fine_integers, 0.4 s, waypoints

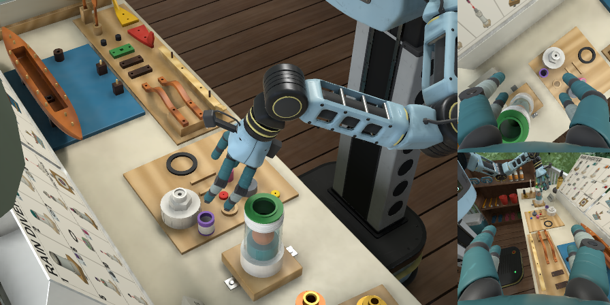R 336 -316 332, 20 89 -41, 97 -23 -2, 112, tips 19 -66 131, 19 66 131, -19 66 131, -19 -66 131. L 564 244 195, 35 -27 -90, -63 -78 -2, 88, tips 19 52 131, 19 -52 131, -19 -52 131, -19 52 131. Base. Camera 1014 951 1080, -39 -60 -70, -84 55 0
33573,-31567,33250,-17188,-13391,-10908,11170,1857,-6585,13115,1857,6568,13122,-1857,6568,13122,-1857,-6570,13121,56376,24354,19534,27650,-9847,6546,8764,1856,5190,13083,1857,-5194,13114,-1857,-5164,13105,-1857,5178,13113,0,0,0

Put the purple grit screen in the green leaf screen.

33515,-31601,33247,-17175,-13398,-10920,11170,1857,-6583,13117,1857,6567,13123,-1857,6567,13123,-1857,-6567,13123,57770,18193,11325,24552,-14955,5265,8800,1856,5212,13080,1857,-5225,13109,-1857,-5148,13175,-1857,5173,13152,0,0,-1
